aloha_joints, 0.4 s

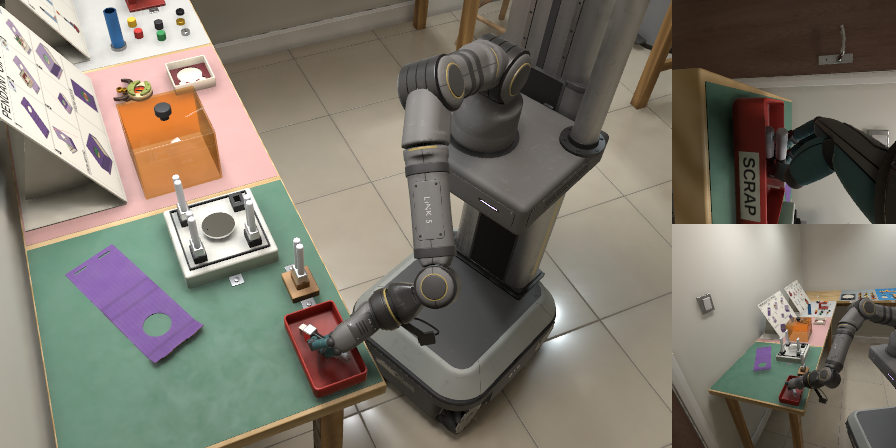R joints -2 61 38 80 -111 70 75, 621 111 31, 16 -65 -74, 98 2 20, 3, tips 13 29 104, 22 43 104, 3 46 105. Torso joints 500. Base. Camera 1042 553 1008, -47 -46 -75, -71 71 1
[-0.037, 1.067, 0.659, 1.393, -1.930, 1.228, 1.310, 0.04, 0.013, 0.029, 0.104, 0.022, 0.043, 0.104, 0.003, 0.046, 0.105, 0.500, 0.000, 0.000, 0.000]

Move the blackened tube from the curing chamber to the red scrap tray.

[-0.041, 1.064, 0.661, 1.392, -1.926, 1.232, 1.306, 0.06, 0.013, 0.028, 0.104, 0.021, 0.045, 0.105, 0.003, 0.047, 0.105, 0.500, 0.000, 0.000, 0.000]
